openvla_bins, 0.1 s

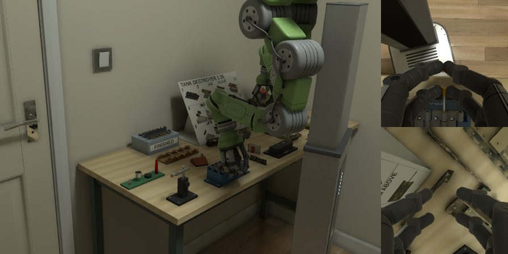R 365 -122 1994, -4 94 33, 100 3 1, 29, tips 18 -22 146, 18 23 147, -18 22 147, -18 -22 147. L 167 156 1393, 26 96 4, -69 22 -69, 0, tips 18 4 146, 18 -9 146, -18 -10 147, -18 10 147. Base. Camera 658, 3 -94 -33

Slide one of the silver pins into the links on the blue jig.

128 128 128 128 128 128 59 128 128 128 128 128 128 128 128 128 128 128 128 127 128 129 128 128 128 0 128 128 128 128 128 128 128 128 128 128 128 128 128 128 128
